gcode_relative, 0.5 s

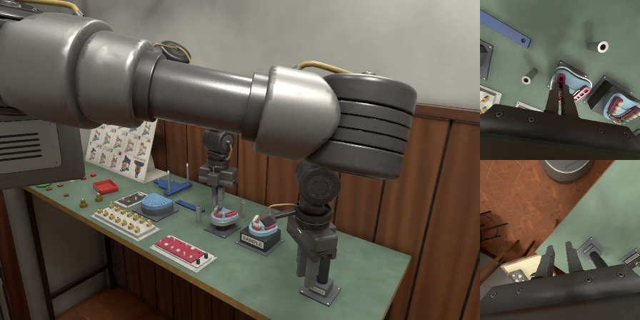R 503 -268 138, 0 1 -100, 15 99 1, 23. L 514 196 81, 0 0 -100, 67 -74 0, 6. Base. Camera 115 -726 587, 43 84 -34, 89 -45 2

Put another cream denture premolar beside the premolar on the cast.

T2 G91 G1 X0.5 Y0.1 Z-3.6 A0.0 B0.0 C0.0 S0.5
